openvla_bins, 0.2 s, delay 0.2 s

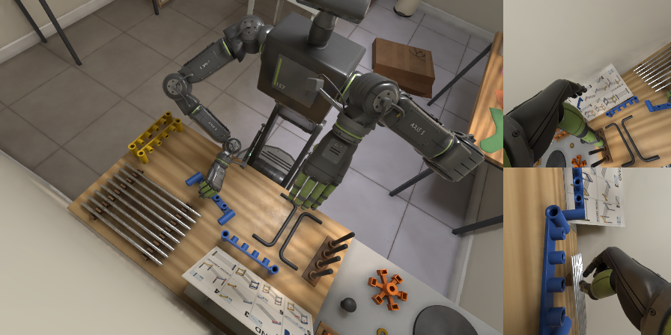R -198 103 1021, -77 55 33, 20 70 -68, 1, tips 16 34 123, 17 57 124, 6 44 74, -10 40 66, -21 39 59. L 124 26 590, -11 45 89, 55 -72 43, 96, tips 15 12 123, 21 -106 124, 4 -106 125, -13 -107 122, -28 -104 102. Base. Camera 1037, 11 -45 -89

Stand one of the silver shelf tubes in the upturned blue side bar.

110 123 129 114 150 142 17 128 128 128 128 128 128 128 128 128 128 128 128 128 128 128 128 128 128 128 128 128 255 128 128 128 128 128 128 128 128 128 128 128 128 128 128 128 128 128 128
